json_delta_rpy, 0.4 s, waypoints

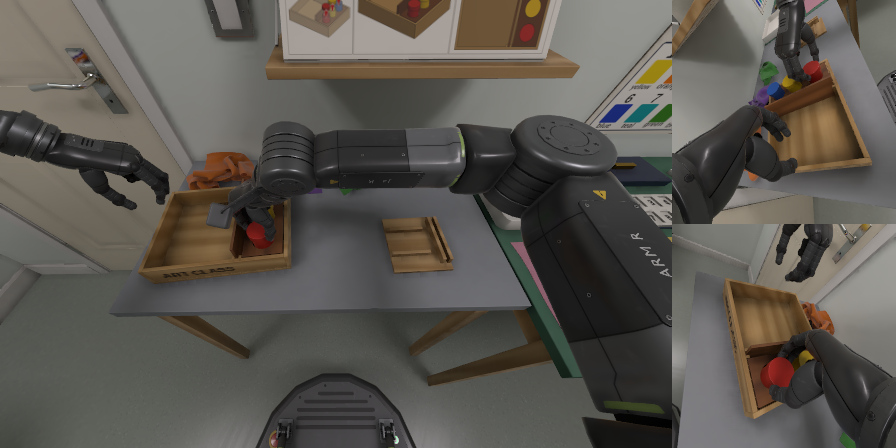R 444 158 94, -4 2 -100, 57 82 -1, 42, tips 15 17 124, 24 74 125, 6 74 125, -11 43 56, -22 42 51. L 479 374 141, 0 0 -100, -42 91 0, 35, tips 15 -22 124, 24 -71 125, 6 -72 125, -10 -40 66, -22 -39 59. Base. Head 0 42. Camera 162 3 470, 62 0 -79, 0 -100 0

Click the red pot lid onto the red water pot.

{"right": {"position": {"x": -0.1, "y": -0.3, "z": 14.2}, "grip": 0.28, "thumb": {"thumb_x": 2.9, "thumb_y": 29.3, "thumb_z": -7.8}, "index": {"index_x": -1.1, "index_y": -14.4, "index_z": -2.9}, "middle": {"middle_x": -0.1, "middle_y": -13.6, "middle_z": -3.8}, "ring": {"ring_x": -0.2, "ring_y": 0.3, "ring_z": -0.1}, "little": {"little_x": 0.4, "little_y": 0.0, "little_z": 0.0}}, "left": {"position": {"x": -0.3, "y": -0.1, "z": 0.3}, "rotation": {"roll": 0.1, "pitch": 0.0, "yaw": 0.0}, "grip": 0.37, "thumb": {"thumb_x": 0.0, "thumb_y": 0.6, "thumb_z": 0.0}, "ring": {"ring_x": 0.0, "ring_y": 0.0, "ring_z": 0.2}, "little": {"little_x": 0.2, "little_y": -0.2, "little_z": -0.3}}}
